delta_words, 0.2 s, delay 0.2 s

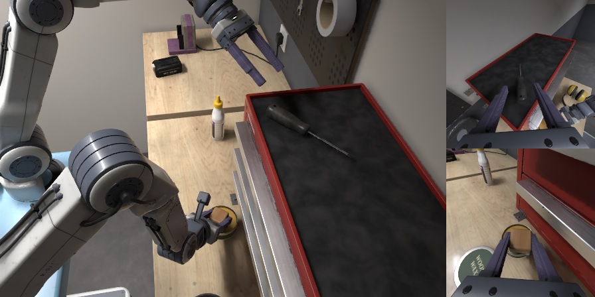R 5 823 518, 35 65 67, 89 0 -46, 41. L 102 439 625, 65 54 -53, -63 0 -77, 56. Camera 900, 1 73 68, 100 -2 0

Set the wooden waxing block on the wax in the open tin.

R right 9 down 22 away 24 tipaway 1 ccw 2 close 8 L right 0
